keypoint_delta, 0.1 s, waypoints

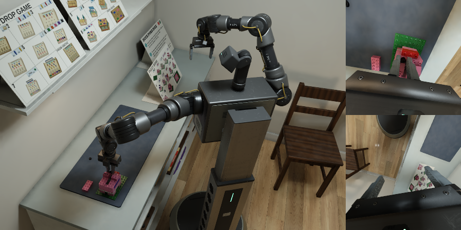R 225 968 1648, 0 100 0, -97 0 -22, 110. L -245 1362 1098, 0 100 0, 94 0 -33, 17. Base. Camera 2266, 4 66 75, 100 -6 0

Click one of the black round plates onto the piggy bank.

R500500500 L501500500503500499495500502 B500500500
